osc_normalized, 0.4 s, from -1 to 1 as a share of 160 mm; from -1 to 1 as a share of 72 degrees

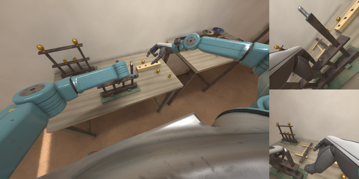R 528 -283 268, 0 70 -71, 100 0 0, 37, tips 15 11 124, 15 82 125, 6 44 74. L 526 -52 148, 2 16 -99, -100 0 -2, 13, tips 15 -27 124, 15 -66 125, 6 -45 63. Base. Head -21 57. Camera 125 -25 634, 51 -19 -84, -35 -94 0

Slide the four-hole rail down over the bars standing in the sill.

[-0.032, -0.078, -0.073, -0.138, -0.021, 0.166, 0.40, 0.000, 0.045, -0.003, 0.000, -0.050, -0.006, 0.000, -0.002, -0.004, -0.001, -0.001, 0.026, 0.000, 0.000, 0.000, 0.67, -0.006, 0.112, 0.027, -0.019, -0.120, 0.032, 0.000, 0.000, 0.000, 0.000, 0.000, 0.000, 0.000, 0.000]
